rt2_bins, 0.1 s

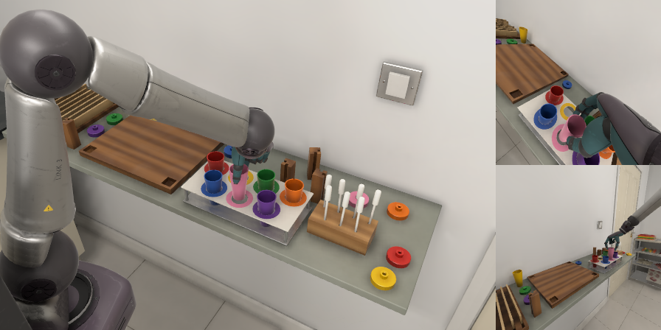R 435 -232 139, 3 19 -98, 100 1 4, 36, tips 16 20 125, 24 71 125, 6 71 126, -10 43 56, -22 42 51. Base. Camera -289 -422 762, 76 18 -63, 23 -97 -1

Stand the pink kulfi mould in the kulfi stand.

0 128 128 120 128 128 128 200 128 128 128 128 128 128 128 128 128 128 128 128 128 128 128 128 128 128
